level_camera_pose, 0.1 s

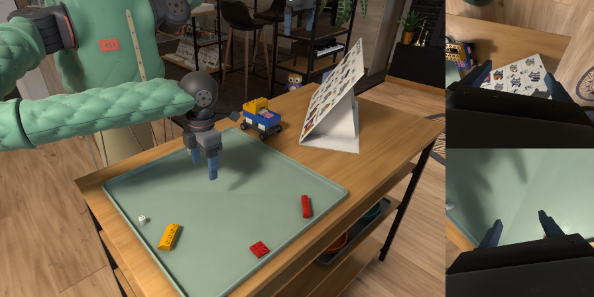R -62 463 618, 0 100 1, 54 0 -84, 76. L 282 258 1202, 0 100 0, 82 0 57, 110. Base. Camera 558, -2 55 83, 100 3 0
R484616404500600501554500416076 L571564551500600500582500557110 B500500500

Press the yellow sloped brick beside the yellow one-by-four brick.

R480617396500600500539500408076 L571565551500600500582500557110
